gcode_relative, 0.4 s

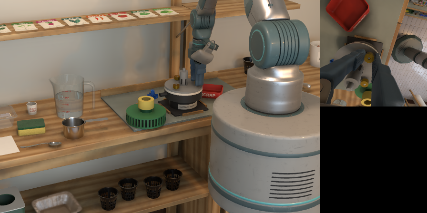R 620 73 121, 0 1 -100, -98 -20 0, 23. Base. Camera -1252 515 867, 90 -14 -41, -15 -99 2

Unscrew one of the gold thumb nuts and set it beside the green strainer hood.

G91 G1 X-0.3 Y-0.1 Z8.7 A0.0 B0.0 C0.0 S18.2
